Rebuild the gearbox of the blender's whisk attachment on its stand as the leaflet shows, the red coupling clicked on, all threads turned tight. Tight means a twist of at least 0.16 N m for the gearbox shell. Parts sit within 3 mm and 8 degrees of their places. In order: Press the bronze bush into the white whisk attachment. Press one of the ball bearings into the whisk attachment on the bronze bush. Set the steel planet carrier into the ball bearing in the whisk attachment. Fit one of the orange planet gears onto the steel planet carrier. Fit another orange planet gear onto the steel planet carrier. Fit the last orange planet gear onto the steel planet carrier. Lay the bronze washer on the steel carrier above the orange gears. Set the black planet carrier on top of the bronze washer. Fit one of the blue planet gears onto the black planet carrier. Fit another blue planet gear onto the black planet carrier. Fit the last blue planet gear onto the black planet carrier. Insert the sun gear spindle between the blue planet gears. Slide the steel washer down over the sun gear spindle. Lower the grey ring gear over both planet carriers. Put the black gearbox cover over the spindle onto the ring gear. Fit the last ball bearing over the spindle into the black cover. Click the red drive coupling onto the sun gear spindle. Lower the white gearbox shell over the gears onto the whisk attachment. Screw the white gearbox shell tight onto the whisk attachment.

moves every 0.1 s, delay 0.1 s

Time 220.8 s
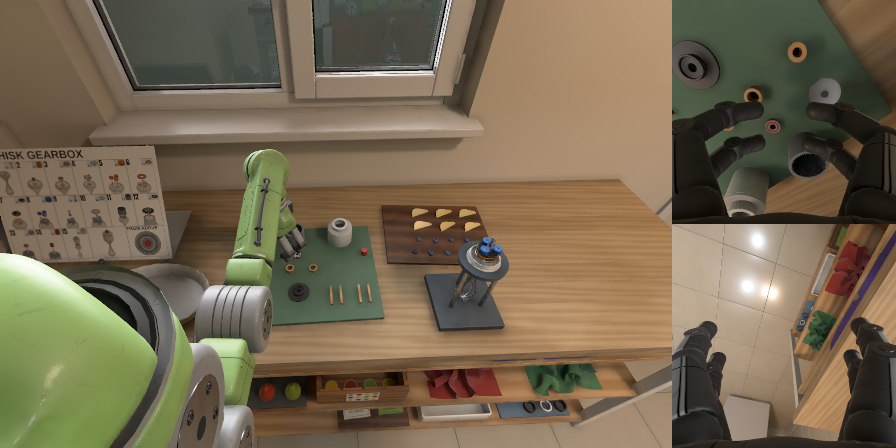C546 R647626276500600500463500593126t518426647i518574647m482574647r482426647e585590238 L463661386501600499425501567036t519526631i518474631m482474631r482526631e462608311 E528546

L480516509
L491512505501500501500
L497506502
L500501500
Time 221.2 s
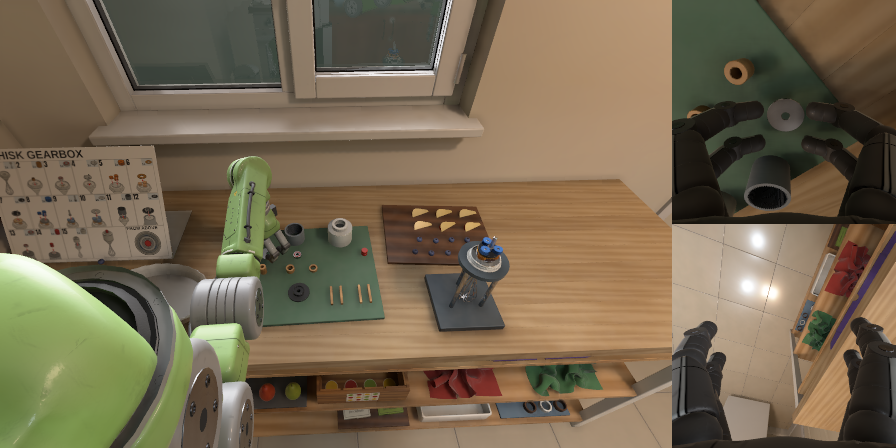C546 R647626276500600500463500593126t518426647i518574647m482574647r482426647e585590238 L455668390500600499425501566036t519526631i518474631m482474631r482526631e460610314 E528546

hold
hold
hold
hold
hold
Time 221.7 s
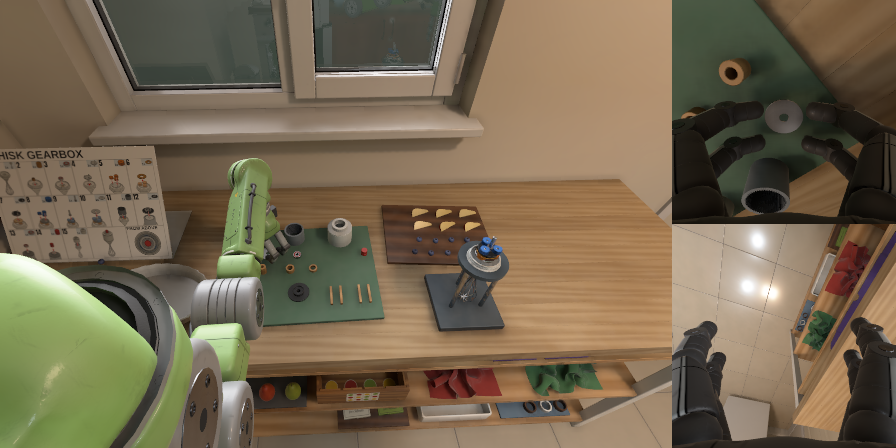C546 R647626276500600500463500593126t518426647i518574647m482574647r482426647e585590238 L455668390500600500425500566036t519526631i518474631m482474631r482526631e460610313 E528546

L501499499
hold
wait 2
L500502498
L499505498
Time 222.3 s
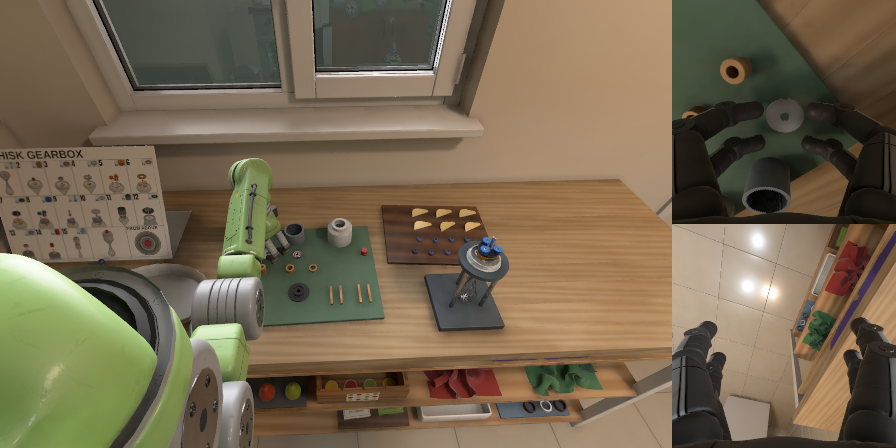C546 R647626276500600500463500593126t518426647i518574647m482574647r482426647e585590238 L455668390500600500425500566036t519526631i518474631m482474631r482526631e460610313 E528546

L499506499
L499505499
L500503499
L500502499
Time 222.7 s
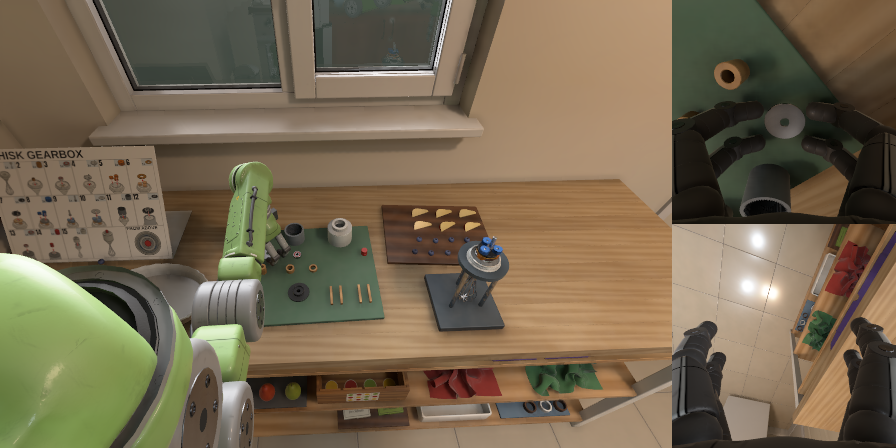C546 R647626276500600500463500593126t518426647i518574647m482574647r482426647e585590238 L455670390500600500425500566036t519526631i518474631m482474631r482526631e460611313 E528546

L500501499
hold
hold
Lt500496500i500503500m500502500r500498500
Lt500494500i500505500m500505500r500495500
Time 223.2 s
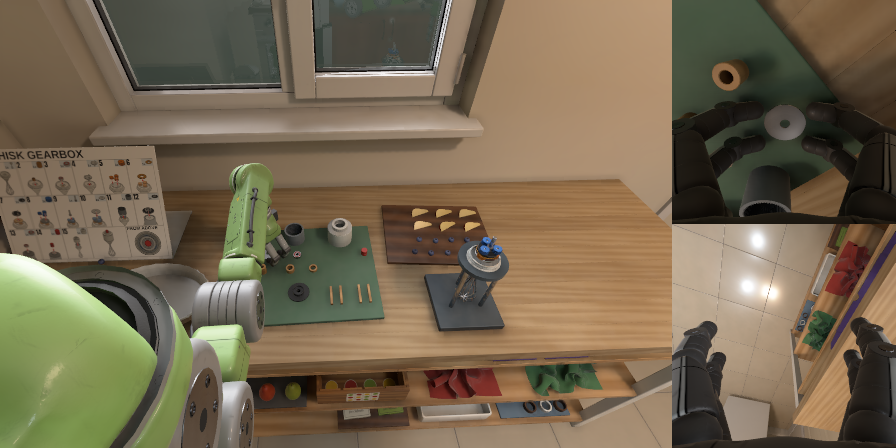C546 R647626276500600500463500593126t518426647i518574647m482574647r482426647e585590238 L455671390500600500425500566036t519526631i518474630m482474630r482526630e460612313 E528546

hold
Li500505500m500505500r500495500
Lt500498500i500505500m500505500r500495500
Li500505500r500495500
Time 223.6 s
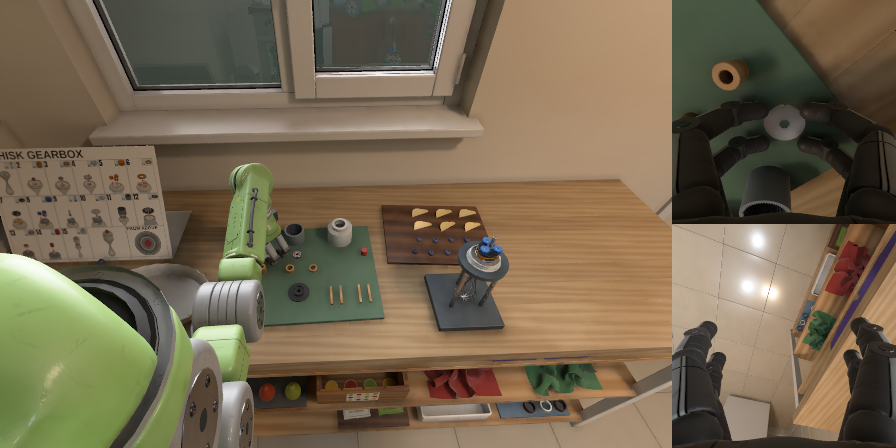C546 R647626276500600500463500593126t518426647i518574647m482574647r482426647e585590238 L455671390500600500425500566025t519521630i518479630m482479630r482521630e460612313 E528546

Lt500497500i500500501m500504500r500500501
Lt500501499i500502499m500502499r500498499
Lt500498498i500506497m500505497r500494497
Li500507497m500506497r500493497
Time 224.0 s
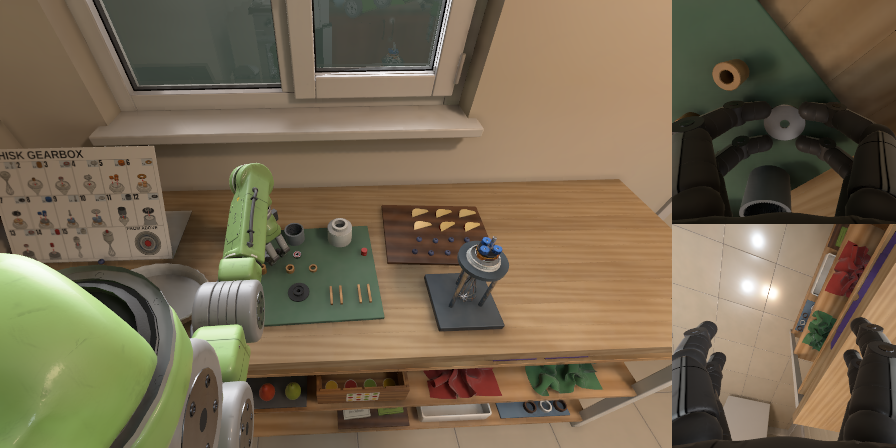C546 R647626276500600500463500593126t518426647i518574647m482574647r482426647e585590238 L455671390500600500425500566023t519520630i518481630m482482630r482520630e460612313 E528546

hold
Li500506497
hold
hold
L504492498
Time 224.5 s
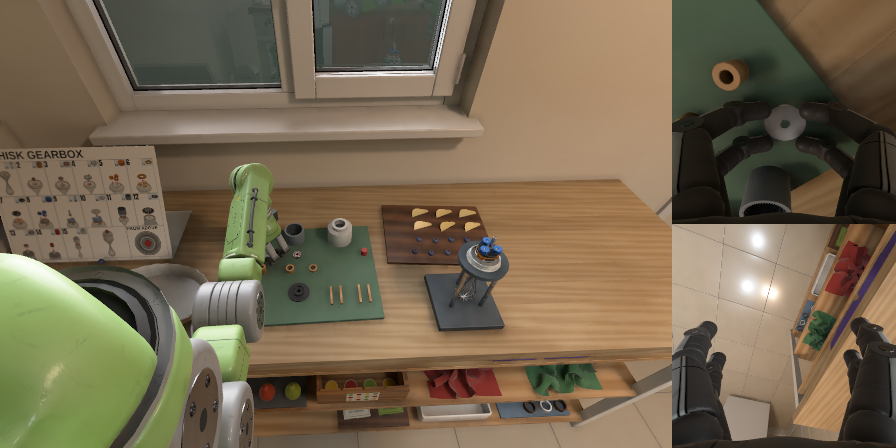C546 R647626276500600500463500593126t518426647i518574647m482574647r482426647e585590238 L455671390500600500425500566023t519520630i518481630m482482630r482520630e460612313 E528546

L510483496500501500500
L523476492500503500500
L535475488500505500500
L542473486500506500500
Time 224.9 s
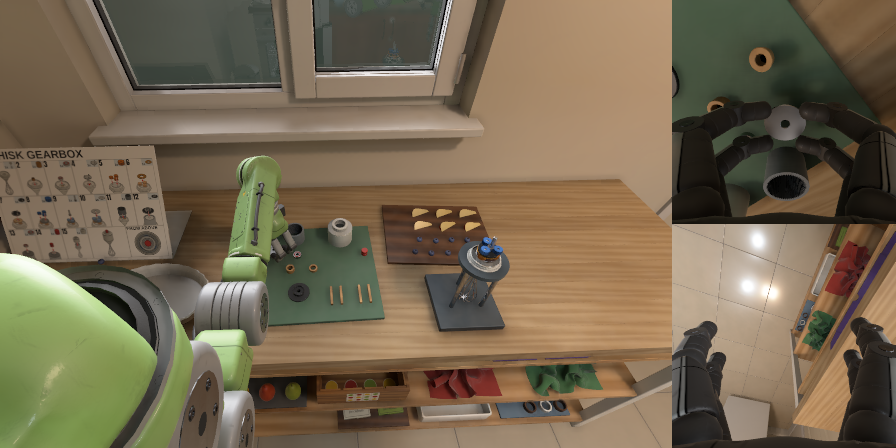C546 R647626276500600500463500593126t518426647i518574647m482574647r482426647e585590238 L465662387500600500428500569023t519520630i518481630m482482630r482520631e464609310 E528546

L545472486500507500500
L546472486499507499500
L545473486499506499500
L545473486499506500500
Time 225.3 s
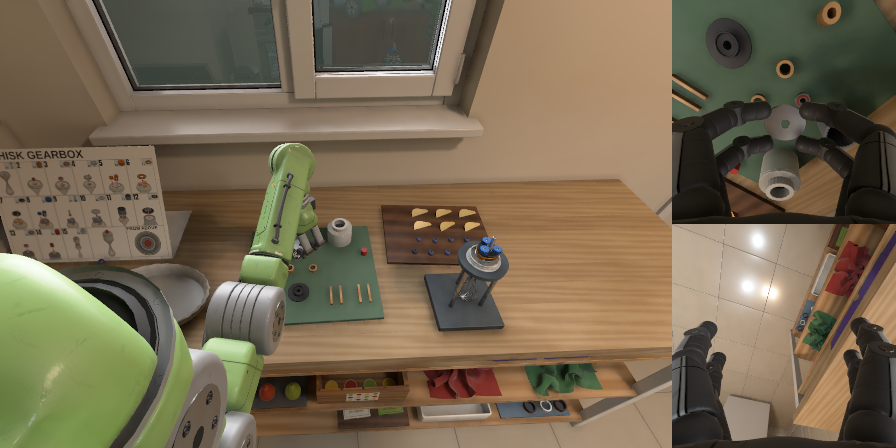C546 R647626276500600500463500593126t518426647i518574647m482574647r482426647e585590238 L482652382500600500434500575023t519520630i518481630m482482630r482520631e469605307 E528546

L545472486500506500500
L546472486500506499500
L545473486499507499500
L544473486499507499500
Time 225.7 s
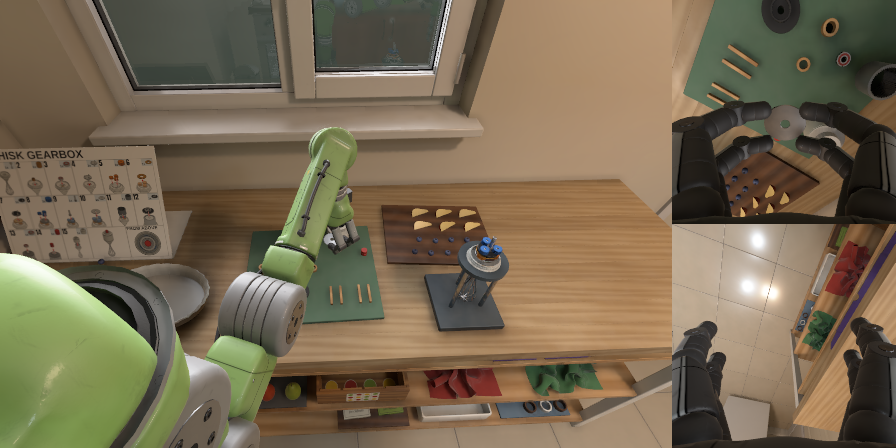C546 R647626276500600500463500593126t518426647i518574647m482574647r482426647e585590238 L502640376500600501441499581023t519520630i518481630m482482630r482520631e476597305 E528546

L544473486500506499500
L544473486500506500500e521485503
L544472485499506500500e523484505
Re501501501 L544473486499506499500e523482505
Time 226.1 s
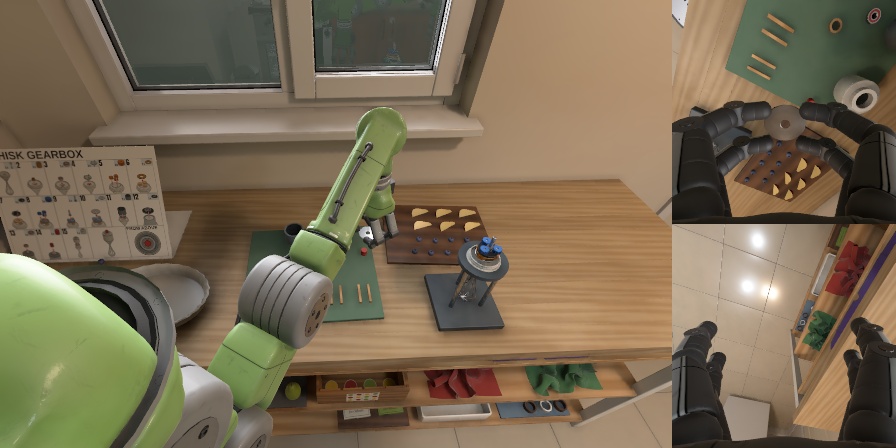C546 R647627276500600500463500593126t518426647i518574647m482574647r482426647e585591238 L525627369499600500451500587023t519520630i518481630m482482630r482520631e487588305 E528546

L544473486500507499500
L544473486500507500500
L544473486500506499500
L545474485500506499500e528481504
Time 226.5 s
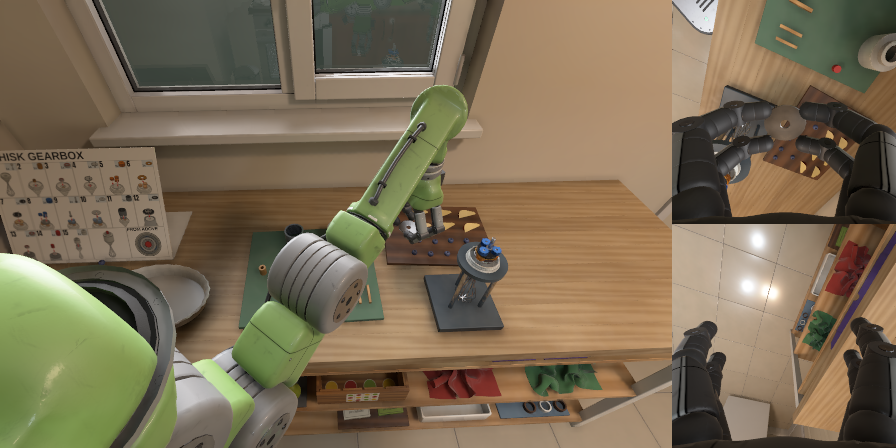C546 R647627276500600500463500593126t518426647i518574647m482574647r482426647e585591238 L545616363499600500460500591023t519520630i518481630m482482630r482520631e498578306 E528546

Re501501501 L546476485500506499500e530485505
Re501502501 L547481485500506499500e532486504
L547488485500506499500
L543497486
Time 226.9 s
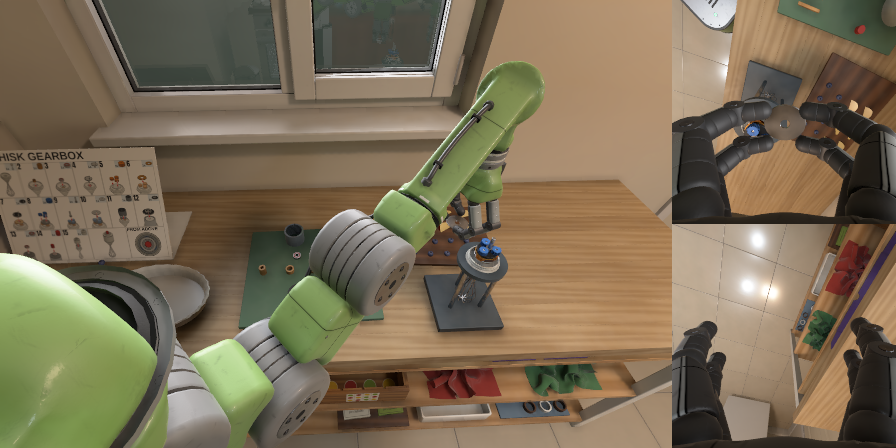C546 R647627276500600500463500593126t518426647i518574647m482574647r482426647e585592238 L563608357499600500467500595023t519520630i518481630m482482630r482520631e508572308 E528546

L535506488
L523510492501501499500
L513510496
L505507498
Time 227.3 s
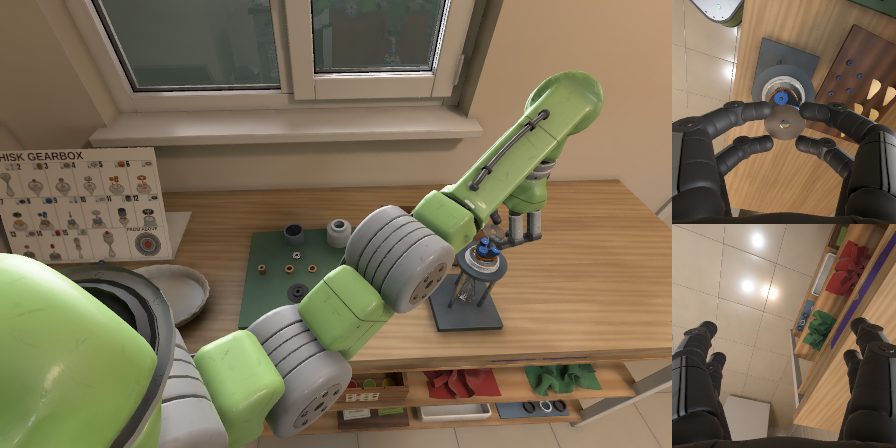C546 R646627276500600500463500593126t518426647i518574647m482574647r482426647e584592238 L577611353499600500470500595023t519520630i518481630m482482630r482520631e518571308 E528546

hold
hold
hold
hold
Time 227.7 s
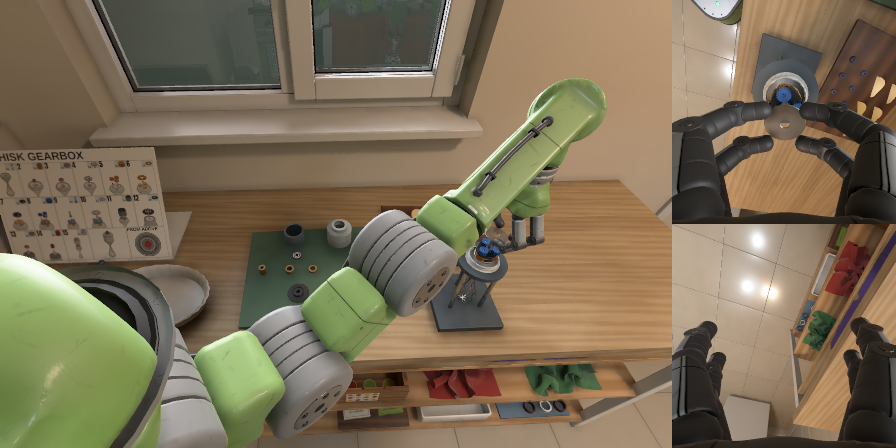C546 R646627276500600500463500593126t518426647i518574647m482574647r482426647e584592238 L579612353500600500470500595023t519520630i518481630m482482630r482520631e520573307 E528546

hold
L496499499
hold
hold
L498499500i500506498r500493496
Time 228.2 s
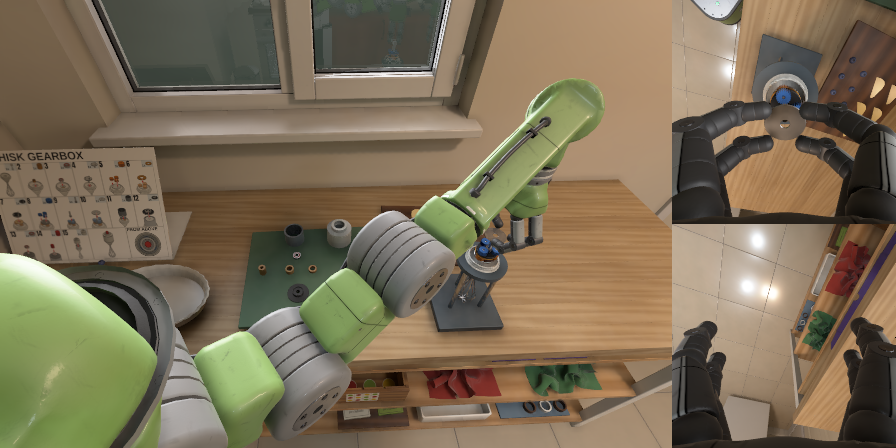C546 R646627276500600500463500593126t518426647i518574647m482574647r482426647e584592238 L578612352500600500470500595023t519520630i518481630m482482630r482520631e519573307 E528546

hold
hold
hold
hold
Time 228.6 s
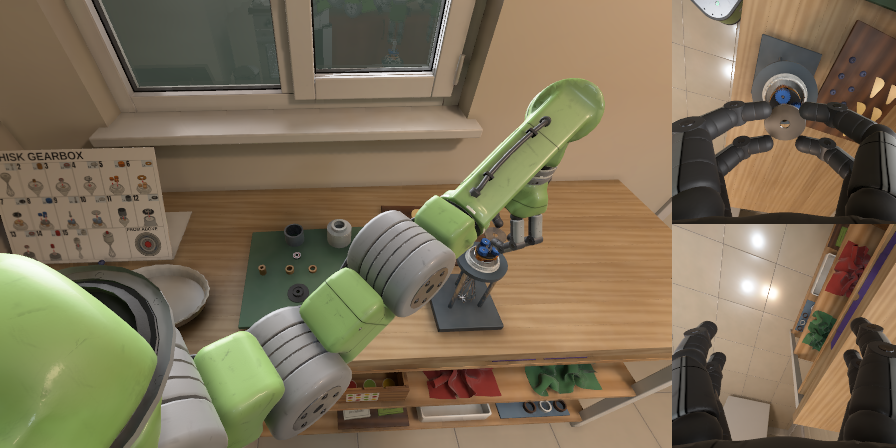C546 R646627276500600500463500593126t518426647i518574647m482574647r482426647e584592238 L578612353500600500470500595023t519520630i518481631m482482630r482519630e519573307 E528546

hold
L498501499
L498502499
L498503499
L498502499
L498503499
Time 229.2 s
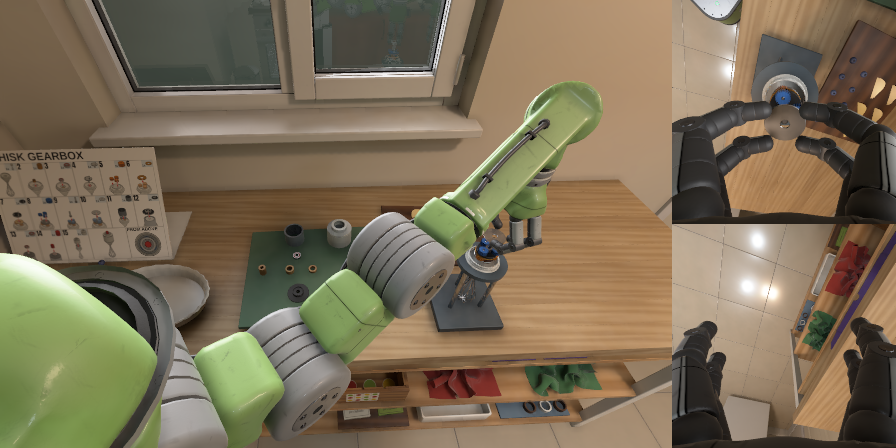C546 R646627276500600500463500593126t518426647i518574647m482574647r482426647e584592238 L578613353500600500470500595023t519520630i518481631m482482630r482519630e519574307 E528546

L498504499
L498506499
L498508500
L498508500
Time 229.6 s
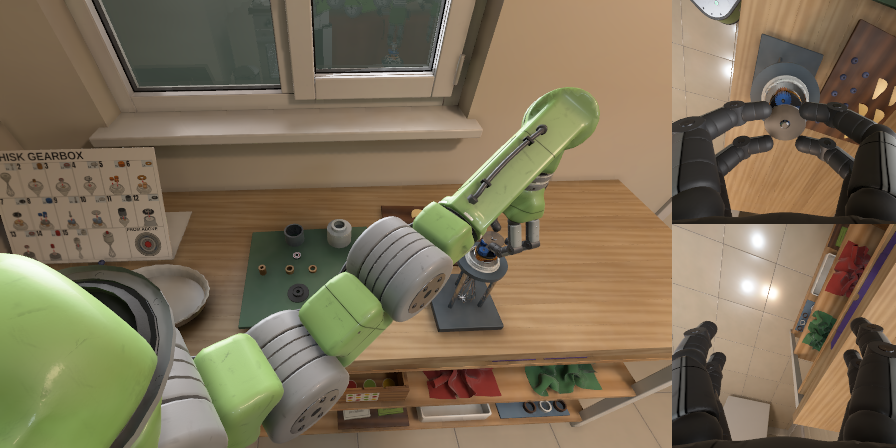C546 R646627276500600500463500593126t518426647i518574647m482574647r482426647e584592238 L578616353500600500470500595023t519520630i518481631m482482630r482519630e519576307 E528546

L498508500
L498508500
L498508499
L498504499
